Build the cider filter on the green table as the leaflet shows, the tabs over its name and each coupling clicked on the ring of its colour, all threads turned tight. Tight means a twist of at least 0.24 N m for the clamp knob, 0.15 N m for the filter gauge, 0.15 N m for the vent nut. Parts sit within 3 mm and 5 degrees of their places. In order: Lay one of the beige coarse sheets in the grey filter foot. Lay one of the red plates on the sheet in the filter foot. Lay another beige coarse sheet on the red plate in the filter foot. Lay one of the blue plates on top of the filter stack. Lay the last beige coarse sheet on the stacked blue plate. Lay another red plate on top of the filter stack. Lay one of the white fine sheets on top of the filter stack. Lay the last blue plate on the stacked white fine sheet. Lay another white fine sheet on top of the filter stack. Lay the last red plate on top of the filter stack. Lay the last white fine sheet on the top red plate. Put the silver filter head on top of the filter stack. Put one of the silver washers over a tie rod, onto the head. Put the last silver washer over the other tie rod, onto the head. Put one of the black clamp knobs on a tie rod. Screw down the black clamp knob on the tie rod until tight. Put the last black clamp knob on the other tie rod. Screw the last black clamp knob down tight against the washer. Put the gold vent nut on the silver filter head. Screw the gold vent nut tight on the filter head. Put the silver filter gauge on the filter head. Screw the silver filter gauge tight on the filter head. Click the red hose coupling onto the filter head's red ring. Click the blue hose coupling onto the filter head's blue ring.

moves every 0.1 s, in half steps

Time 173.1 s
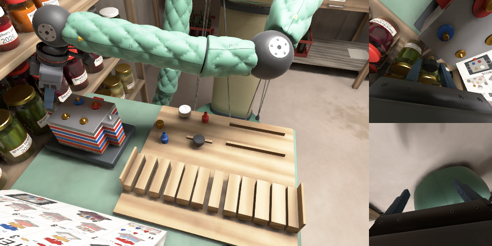C548 R471813490545587521490482598110e485645484 L402614374461591484537500407044e549583384

L504496500500418500500
L504496500500450500500
L502496501500492500486
L504498500500540500500
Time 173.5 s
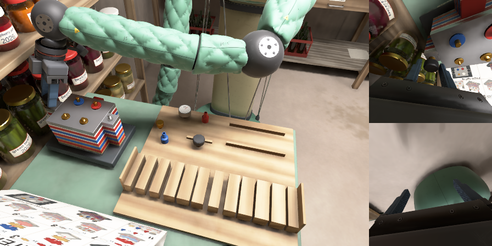C548 R471813490545587520490482598110e485645483 L402614374466591475559500419044e545585388

L503498502500574500500e524478470
L503496502500592500500e524466463
L502496504500596500500
L504496505500600500500
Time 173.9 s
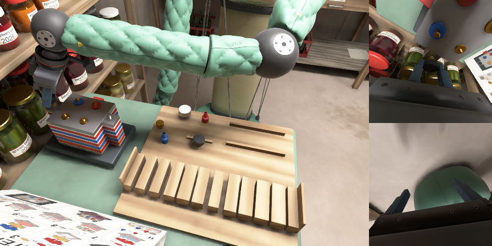C548 R471813490545587521490482598110e485645483 L402614374458591501499500400035e550580381

L504496505500600500500
L504496505500596500500e469460498
L504496505500598500500e455428490
L505496503500596500500e441422499
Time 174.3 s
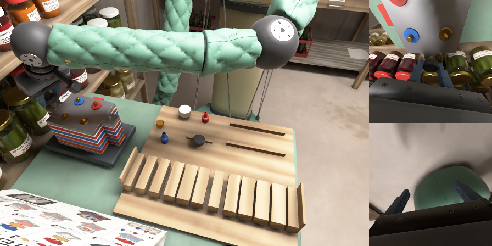C548 R471813490545587520490482598110e485645484 L402614375468591527436500423035e547572379

L506496501500596500500
L506496501500588500500
L504496500500554500500
L503496499499516502510
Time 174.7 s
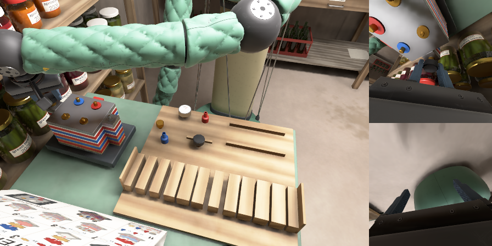C548 R471813490545587520490482598110e485645483 L403614376485590540407500463035e536563382

L501496498499470502509e510504494
L502496497498432499500
L501496498500410500500e551540483
L501496503500404500500e542578510
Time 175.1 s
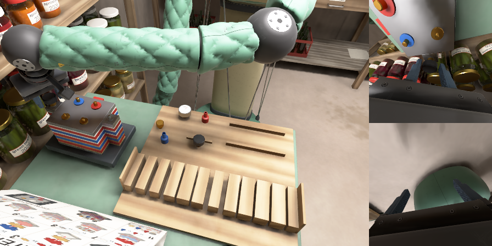C548 R471813490545587521490482598110e485645483 L403614375468591528435500424044e544567378

L499496502499404502500e524596534
L500498500500402500500
L499496497500402500500
L502496497500400500500
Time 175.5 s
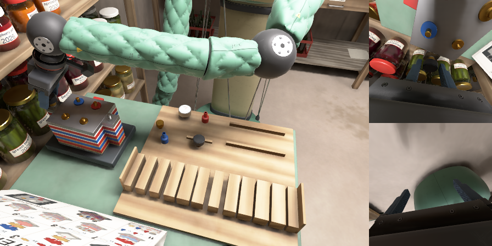C548 R471813490545587520490482598110e484645484 L402614374458591501498500400044e550581382

L504496498499400502500
L503498499499404502500
L503496499500408500500
L504496500500440500500
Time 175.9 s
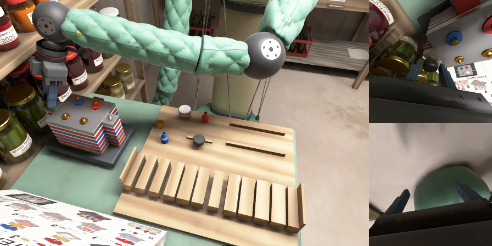C548 R471813490545587520490482598110e484645484 L402614374466591475559500419044e546586388

L503496502500478500486
L504496500500528500500
L502496501500566500500
L503496502500590500500e525470461
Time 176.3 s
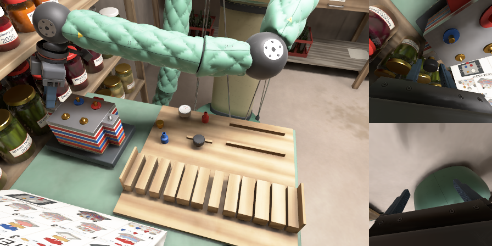C548 R471813490545587521490482598110e485645484 L402614374461591484537499407044e548586387

L502496504502600501500
L502496504502600501500
L501496505502600501500
L504496505500596500500
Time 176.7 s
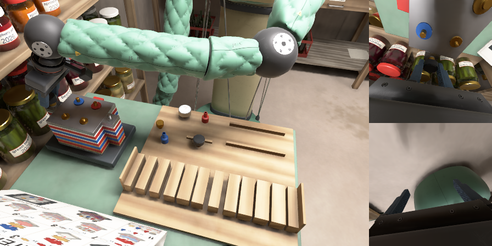C548 R471813490545587520490482598110e485645483 L402614375460591513469500405034e550580381

L504496505500598500500e457440494
L504496505500598500500e445414492
L505496503500594500500
L506496501497588501500
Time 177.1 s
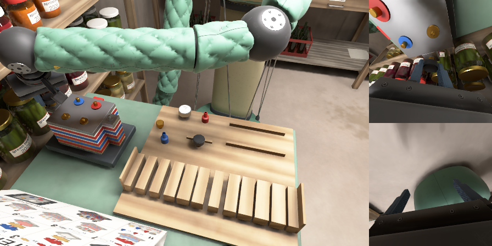C548 R471813490545587521490482598110e485645484 L403614375477590536416501446034e541567380

L504496500497560501500
L504496500499530502500
L503496499499506502500
hold
